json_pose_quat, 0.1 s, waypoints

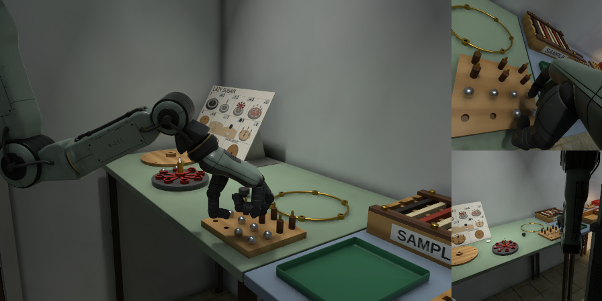R 464 -379 54, 3 -2 -100, 80 -59 3, 24, tips 22 26 129, 22 86 131, 8 53 89, -13 49 79. Base. Camera -20 -947 380, 60 77 -23, 79 -62 1
{"arm": {"position": [0.464, -0.379, 0.054], "rotation": [0.015, 0.893, 0.450, 0.008], "gripper": 0.024, "thumb": [0.022, 0.026, 0.129], "index": [0.022, 0.086, 0.131], "middle": [0.008, 0.053, 0.089], "ring": [-0.013, 0.049, 0.079]}, "base": [0.000, 0.000, 0.000]}

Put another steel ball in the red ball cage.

{"arm": {"position": [0.464, -0.379, 0.034], "rotation": [0.016, 0.893, 0.450, 0.008], "gripper": 0.017, "thumb": [0.022, 0.031, 0.129], "index": [0.023, 0.081, 0.131]}}
